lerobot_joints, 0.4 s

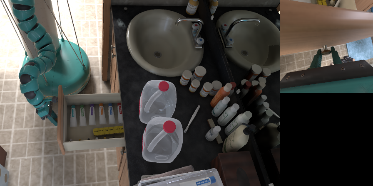R joints 56 6 -21 29 -12 -38 -108, 594 -472 81, 60 6 -80, 64 -63 43, 30. Torso joints 516. Camera 1177 -782 1444, -22 47 -85, 78 61 13
{"j1.pos": 55.7, "j2.pos": 6.0, "j3.pos": -21.2, "j4.pos": 28.9, "j5.pos": -11.9, "j6.pos": -37.9, "j7.pos": -107.7, "grip.pos": 27, "t1.pos": 515.7}

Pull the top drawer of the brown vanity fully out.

{"j1.pos": 61.4, "j2.pos": 6.1, "j3.pos": -20.2, "j4.pos": 29.0, "j5.pos": -8.7, "j6.pos": -39.1, "j7.pos": -110.1, "grip.pos": 0, "t1.pos": 515.4}
